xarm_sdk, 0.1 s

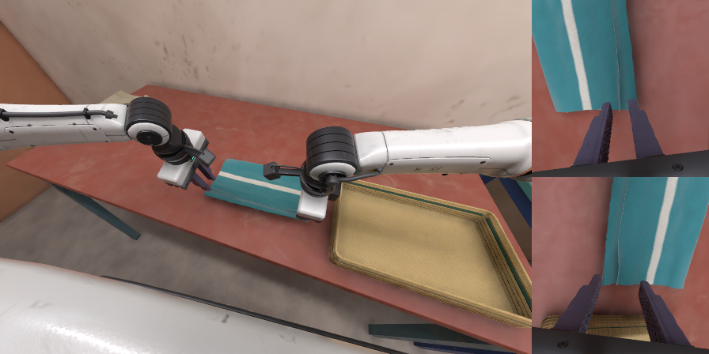R 410 -38 874, 28 -2 -96, 96 -7 28, 54. L 430 251 873, 28 -2 -96, -96 8 -28, 24. Base. Head 12 50. Camera 145 16 1288, 63 13 -77, 21 -98 0
right.set_servo_cartesian([409.6, -38.3, 874.4, 163.7, 0.0, 85.6])
right.set_gripper_position(358)
left.set_servo_cartesian([429.8, 251.3, 873.0, -163.8, 0.2, -94.5])
left.set_gripper_position(159)
base.move(0.0, 0.0, 0.0)
head.move(11.9, 50.1)

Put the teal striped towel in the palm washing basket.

right.set_servo_cartesian([423.4, -36.5, 873.2, 167.9, 0.1, 85.3])
right.set_gripper_position(568)
left.set_servo_cartesian([443.9, 246.0, 873.2, -168.3, 0.1, -94.4])
left.set_gripper_position(355)
head.move(11.8, 50.1)
